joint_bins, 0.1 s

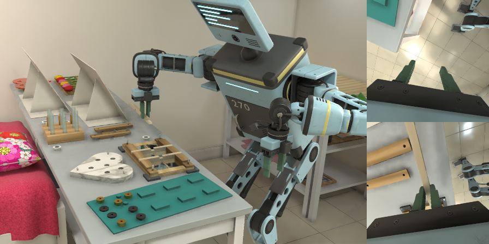R joints 116 76 -77 129 -89 96 -19, 396 -348 93, 0 -2 -100, -95 31 0, 13. L joints 118 77 -80 132 92 -94 -35, 385 335 87, 0 0 -100, -100 1 0, 62. Torso joints 305. Base. Camera 1507 1114 727, -63 -69 -34, -75 67 3

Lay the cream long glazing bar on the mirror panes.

127 111 129 123 127 129 140 0 128 128 128 128 128 128 128 142 128 128 128 128
